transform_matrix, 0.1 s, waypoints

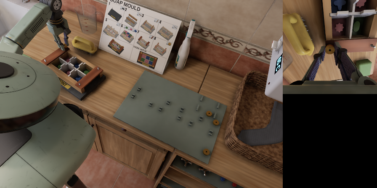R 581 413 100, 0 0 -100, -100 9 0, 25. Base. Camera 71 -371 911, 50 27 -82, 56 -82 7
matrix: -0.090 -0.996 -0.002 0.581 -0.996 0.090 0.000 0.413 0.000 0.002 -1.000 0.100; gripper: 0.025
base: 0.000 0.000 0.000

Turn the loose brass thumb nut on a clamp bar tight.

matrix: -0.346 -0.938 -0.002 0.581 -0.938 0.346 0.003 0.412 -0.002 0.003 -1.000 0.100; gripper: 0.000
base: 0.000 0.000 -0.001
